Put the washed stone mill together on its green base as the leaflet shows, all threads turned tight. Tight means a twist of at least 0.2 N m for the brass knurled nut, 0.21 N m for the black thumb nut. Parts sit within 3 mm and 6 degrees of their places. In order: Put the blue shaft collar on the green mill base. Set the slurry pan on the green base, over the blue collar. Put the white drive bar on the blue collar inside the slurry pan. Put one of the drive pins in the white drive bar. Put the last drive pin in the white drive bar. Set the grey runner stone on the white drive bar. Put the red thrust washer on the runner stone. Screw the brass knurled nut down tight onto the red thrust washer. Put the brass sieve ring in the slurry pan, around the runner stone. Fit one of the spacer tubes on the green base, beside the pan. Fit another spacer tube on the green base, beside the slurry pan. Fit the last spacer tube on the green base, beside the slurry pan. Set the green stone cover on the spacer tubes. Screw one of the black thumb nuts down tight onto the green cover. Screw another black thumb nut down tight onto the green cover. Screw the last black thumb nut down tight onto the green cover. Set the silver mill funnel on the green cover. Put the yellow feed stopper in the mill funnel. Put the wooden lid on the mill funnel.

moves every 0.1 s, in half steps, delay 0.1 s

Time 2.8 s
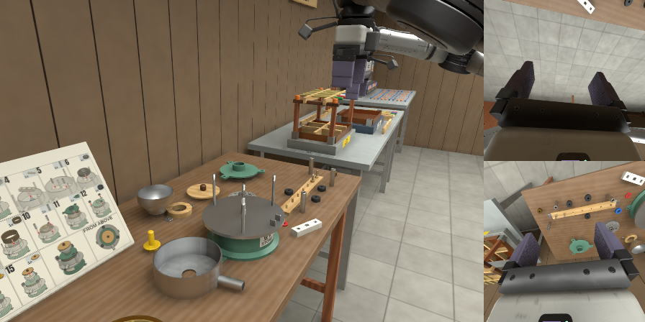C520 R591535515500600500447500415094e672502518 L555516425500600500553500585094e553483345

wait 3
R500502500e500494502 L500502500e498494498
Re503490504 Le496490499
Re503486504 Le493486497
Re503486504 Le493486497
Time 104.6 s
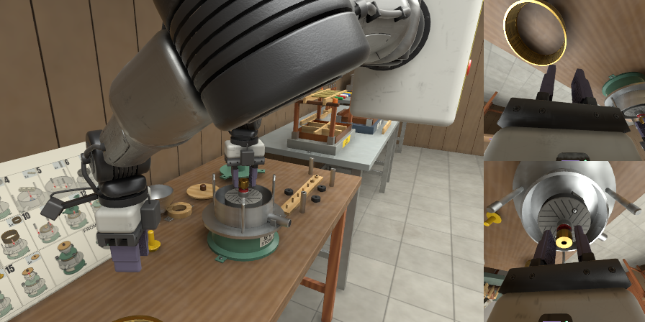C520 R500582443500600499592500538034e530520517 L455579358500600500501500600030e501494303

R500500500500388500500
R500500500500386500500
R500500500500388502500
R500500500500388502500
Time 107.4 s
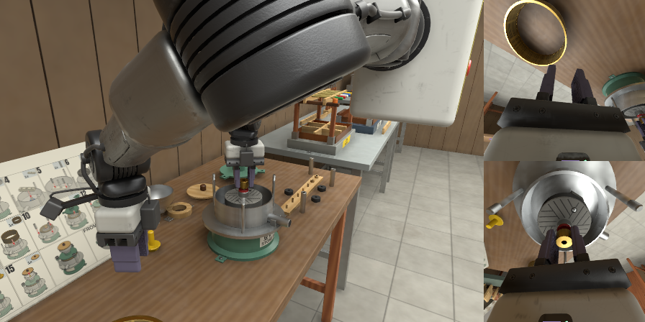C520 R500582443500600500600500494024e532525517 L455579358500600500501500600030e501494303

R500500502500612500500
R502500502500614500500
R502500502500612500500e518534498
R502500502500612500500
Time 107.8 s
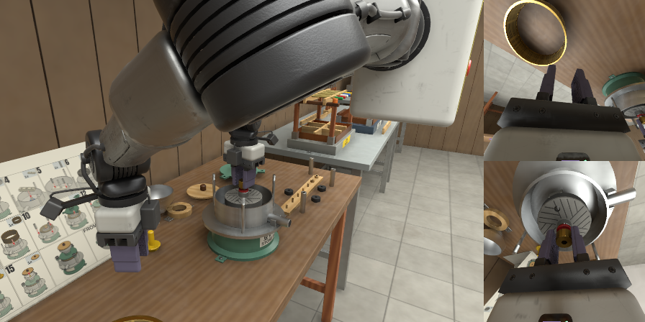C520 R500582443500600500562500422024e536533516 L455579358500600500501500600030e501494303

R502500502500612500500
R502500500500614500500
R502500500500612500500
R502500500500612500500e521538485
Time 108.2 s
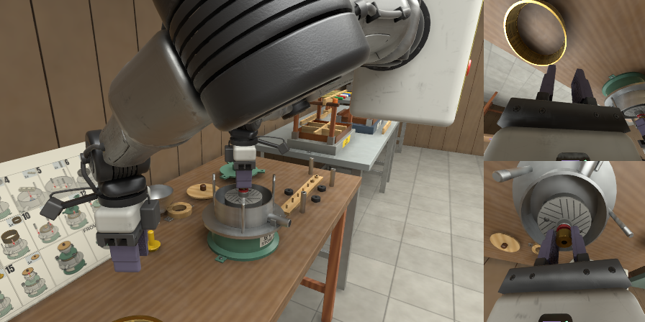C520 R500582443500600500484500401024e541542513 L455579358500600500501500600030e501494303

R502500500500614500500
R502500500500614500500e516528489
R502500500500612502500e511518492
R502500500500608502500
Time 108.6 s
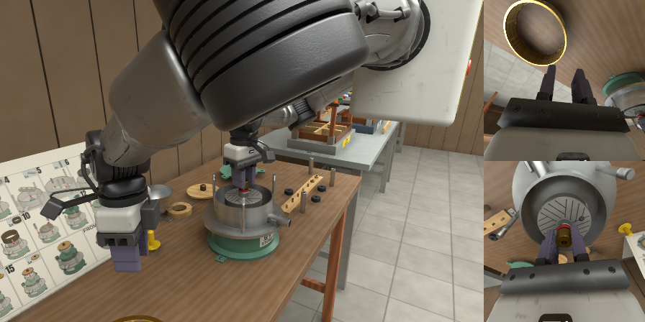C520 R500582443500600500416500445024e544548511 L455579358500600500501500600030e501495303

R502500500500594500500
R502500500500572500500e517524482
R502500498500540500500
hold
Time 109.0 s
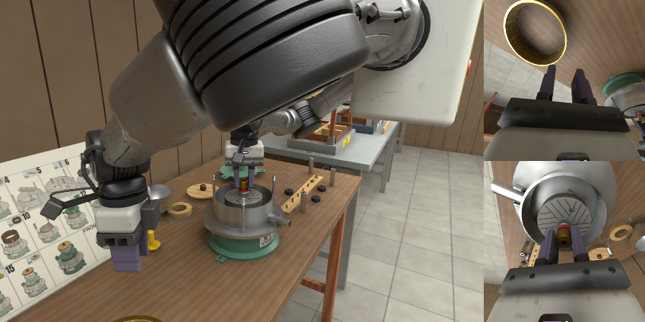C520 R500582443500600500400500505024e548553507 L455579358500600500501500600030e501494303

hold
hold
R500500500500500500510
hold
hold
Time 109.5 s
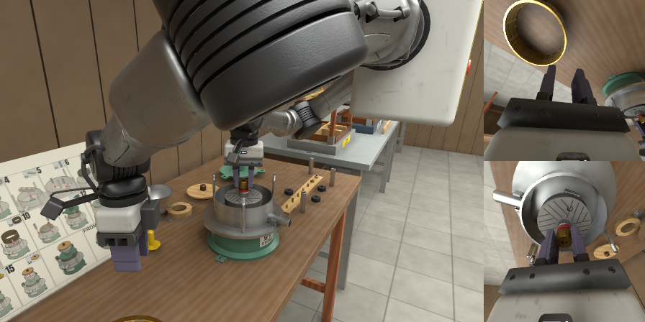C520 R500582443500600500400500507024e548553507 L455579358500600500501500600030e501494303

hold
hold
hold
R500500498500486500500
R500500498500460500500
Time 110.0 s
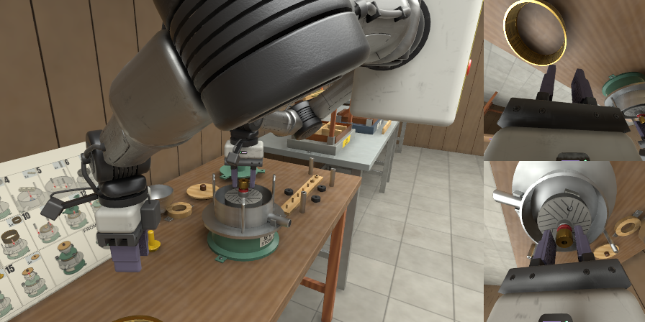C520 R500582443500600500400500503034e547553507 L455579358500600500501500600030e501494303

R500500500500430500500
R500500502500406500500
R500498502500392500500e473456528
R500500500500388500500
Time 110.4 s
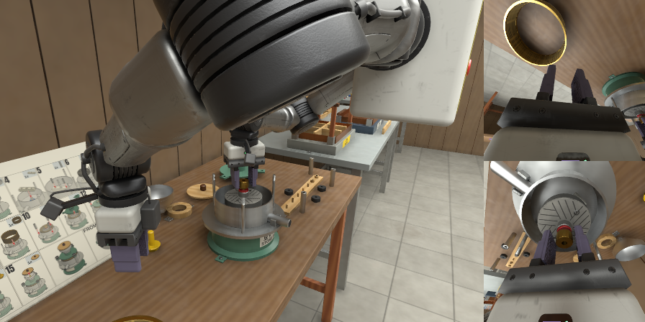C520 R500582443500600500413500451034e543546511 L455579358500600500501500600030e501494303

R500500500500388500500
R500500500500388500500
R500500500500388498500e477454515
R500500500500388498500
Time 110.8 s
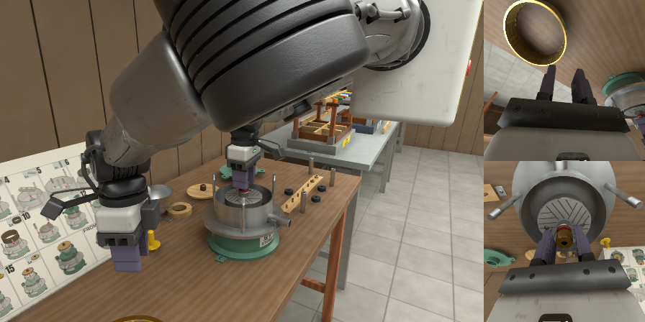C520 R500582443499600500477500403034e538537515 L455579358500600500501500600030e501494303

R500498500500388500500
R500498500500388500500
R500500500500386500500
R500500500500388500500
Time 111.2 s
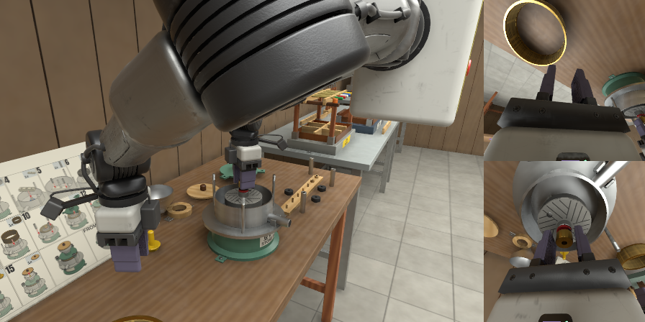C520 R500582443500600500557500418034e534529517 L455579358500600500501500600030e501494303

R500500500500388500500e482460502
R500500500500388500500
R500498500500386500500
R500498500500386500500
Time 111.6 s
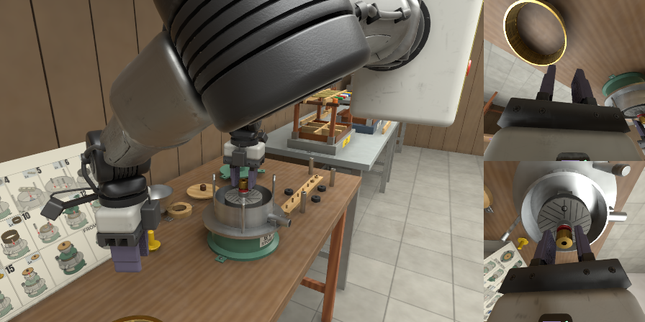C520 R500582443500600500599500487034e531521517 L455579358500600500501500600030e501494303

R500500500500388500500
R500500500502388500500
R500500500502388500500e486464493
R500500500500388500500
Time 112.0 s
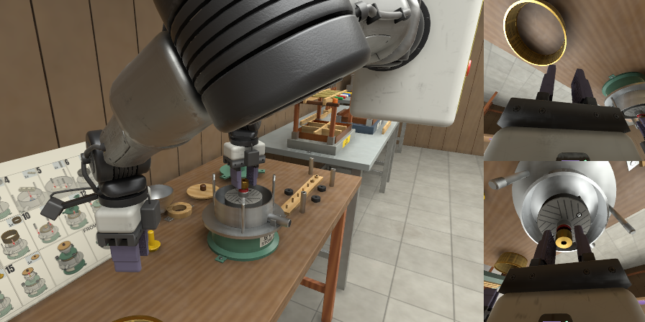C520 R500582443500600500576500565034e528515516 L455579358500600500501500600030e501494303

R500500500500388500500
R500500500500386500500
R500500498500386500500
R500500500500388500500
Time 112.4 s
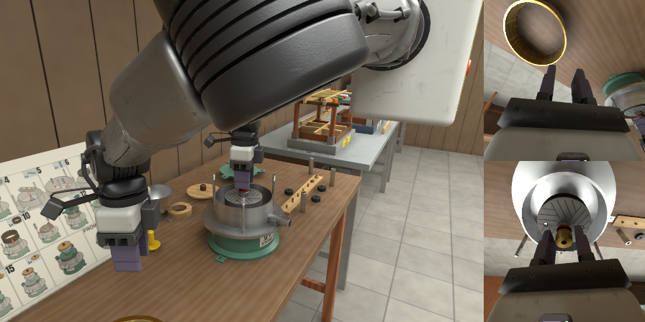C520 R500582443500600500502500600034e527509515 L455579358500600500501500600030e501494303

R500500500500398500500
R500498500500416500500
R500500500500444500466e495484495
R500500500500474500500
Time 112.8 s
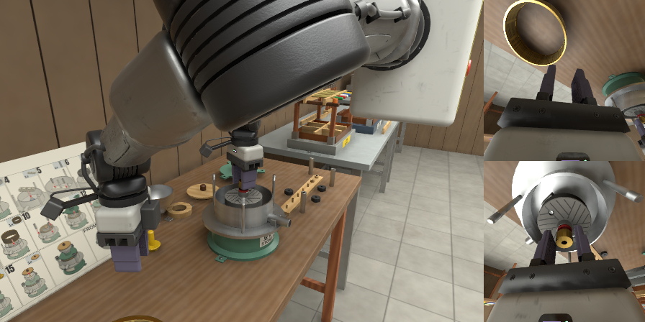C520 R500582443500600500439500579034e526506514 L455579358500600500501500600030e501494303

hold
hold
hold
hold
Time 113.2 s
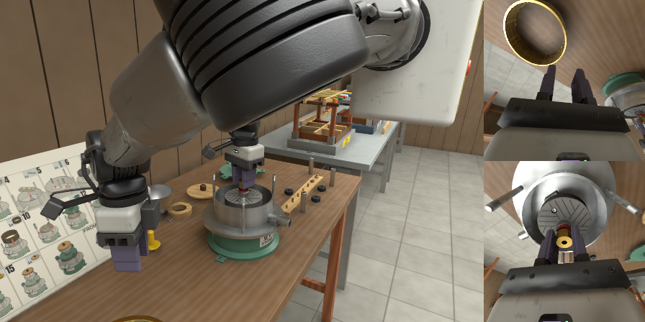C520 R500582443500600500434500575025e525505514 L455579358500600500501500600030e501494303

R500500500500514500500
R500500500500540500500
R500500500500570500500
R500500500500594500500
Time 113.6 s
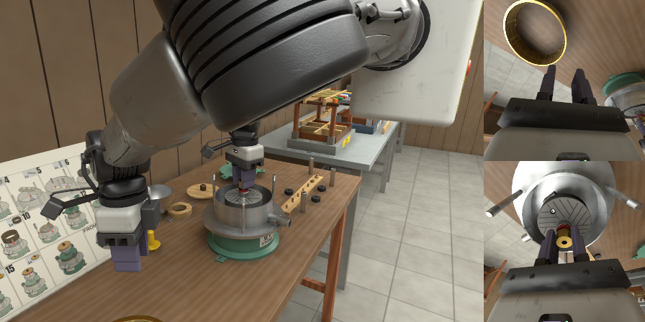C520 R500582443500600500450500587024e526507515 L455579358500600500501500600030e501494303

R500500500498608500500
R500500500498614500500e507520507
R500500500500612500500
R500500500500612500500
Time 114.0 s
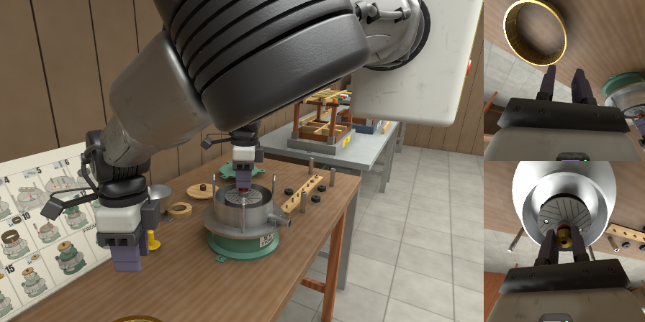C520 R500582443500600500526500596024e527512516 L455579358500600500501500600030e501494303

R500500500498614500500
R500500500498614500500
R500500500498612500500
R500500500498612500500e511526504
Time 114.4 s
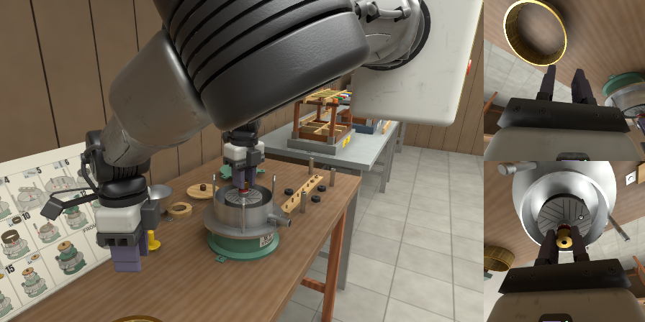C520 R500582443500600500589500545024e530518517 L455579358500600500501500600030e501494303

R500500500498614500500
R500500502498614500500
R500500502498612500500
R500500502500612500500
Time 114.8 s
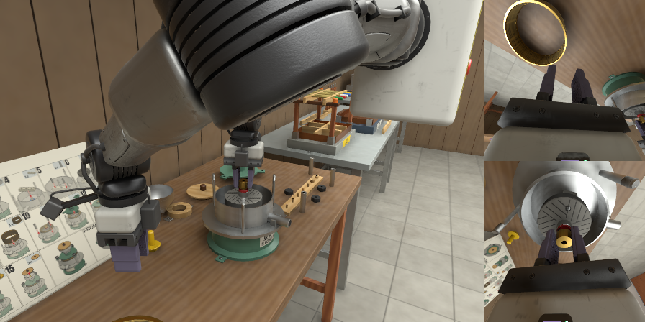C520 R500582443500600500593500464024e533525517 L455579358500600500501500600030e501494303

R502500500500612500500e514532497
R502500500500614500500
R502500500500612500500
R502500500500612500500
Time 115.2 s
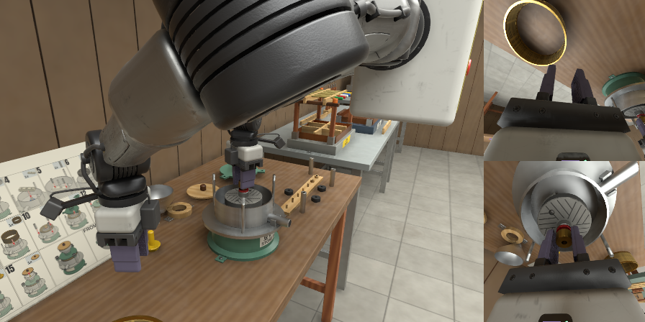C520 R500582443500600500535500406024e536533516 L455579358500600500501500600030e501494303

R502500500500612500500e517536492
R502500500500612500500
R502500500500612500500
R502500500500614500500
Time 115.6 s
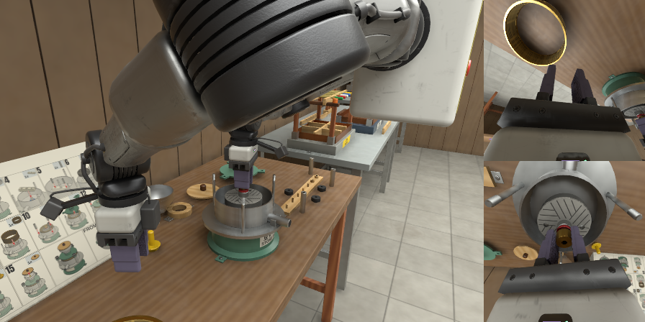C520 R500582443500600500446500416024e540541514 L455579358500600500501500600030e501494303

R502500500500614500500e523540483
R502500500500612500500
R502500500500602500500
R502500500500584500500
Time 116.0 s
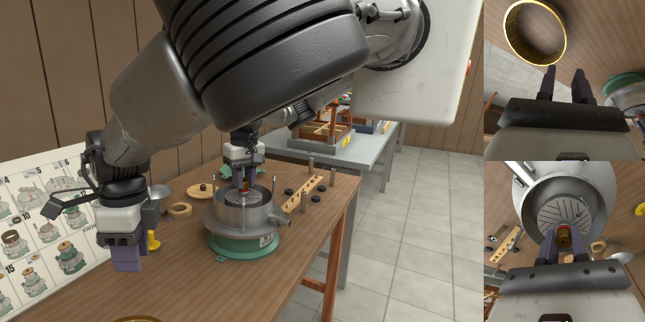C520 R500582443500600500404500473024e545550509 L455579358500600500501500600030e501494303

R500500500500556500500
R500500500500526502500
hold
hold
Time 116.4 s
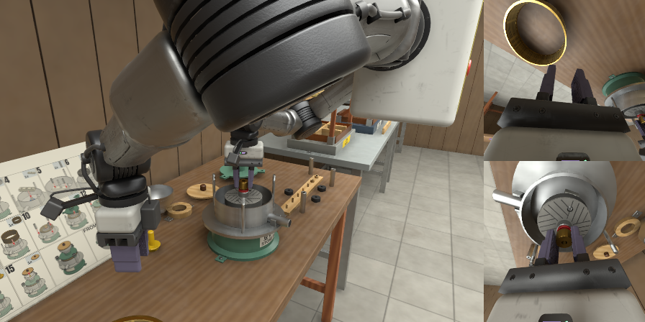C520 R500582443500600500400500507024e547553507 L455579358500600500501500600030e501494303

hold
R500500500500498500510
hold
hold
hold
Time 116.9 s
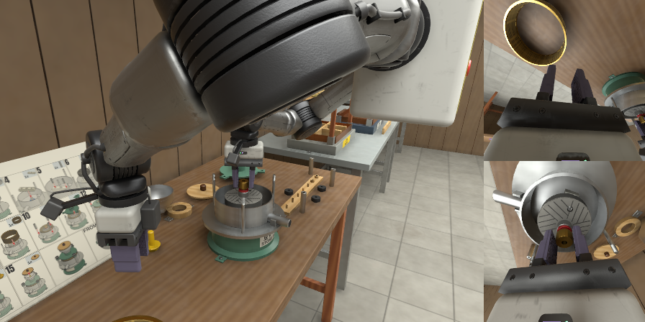C520 R500582443500600500400500507034e547553507 L455579358500600500501500600030e501494303

R500500500500486500500
R500500500500460500500e489480515
R500500500500430500500
R500500500500406500500
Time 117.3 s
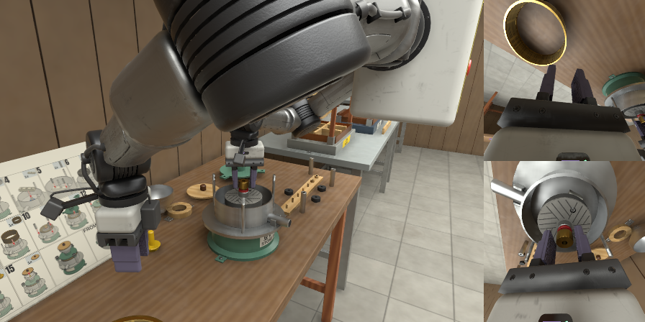C520 R500582443500600500402500479034e545550509 L455579358500600500501500600030e501494303

R500500500500392500500
R500500500500386500500e472454524
R500500500500386500500
R500498502500386500500
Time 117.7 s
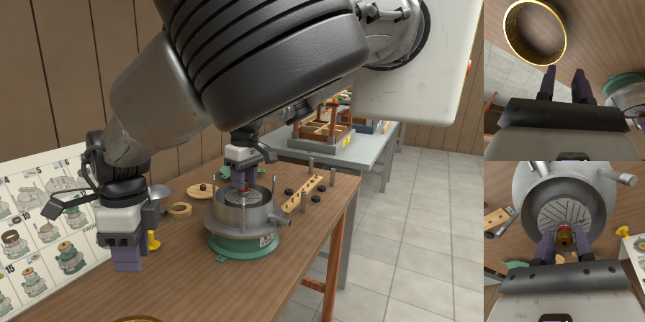C520 R500583443499600500449500414034e540541514 L455579358500600500501500600030e501495303

R500498500500386500500
R500500500500386500500e480456512
R500500500500386500500
R500500500502386500500
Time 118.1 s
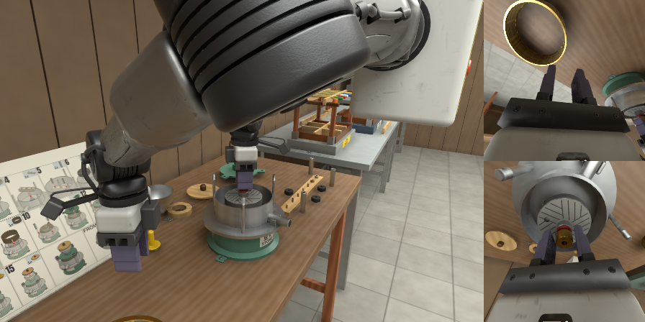C520 R500582443499600500531500405034e536532517 L455579358500600500501500600030e501494303

R500500500502386500500
R500500500500386500500
R500500500500386500500
R500500500500386500500e484460499
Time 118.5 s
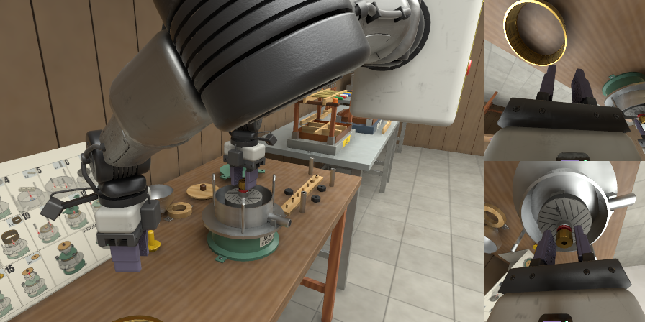C520 R500583443499600500592501460034e532524517 L455579358500600500501500600030e501494303

R500498498500386500500
R500498500502386500500
R500500500502386500500
R500500500500386500500
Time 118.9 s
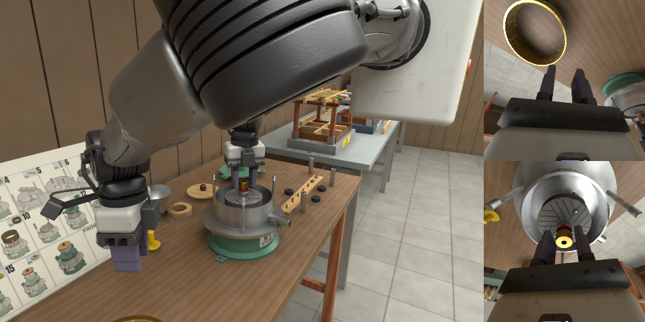C520 R500582443499600500591500542034e529517517 L455579358500600500501500600030e501494303

R500500500500386500500
R500500500500386500500
R500500500500396500500
R500500500500414500500e491474494
